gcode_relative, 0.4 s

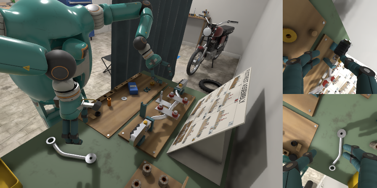R 436 -209 944, 0 9 -100, 52 -85 -7, 68, tips 0 -43 145, 12 42 146, -12 41 146. L 478 336 930, 69 19 -70, 55 49 68, 52, tips 0 35 146, 12 -33 147, -12 -34 147. Base. Camera 762 -406 1346, -41 71 -57, 83 55 9

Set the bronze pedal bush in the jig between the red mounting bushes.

T1 G91 G1 X-13.4 Y-35.4 Z-1.1 A-3.2 B-0.2 C-3.5 S68.1
T2 G91 G1 X-24.4 Y-55.2 Z2.0 A-17.6 B10.5 C18.9 S52.1
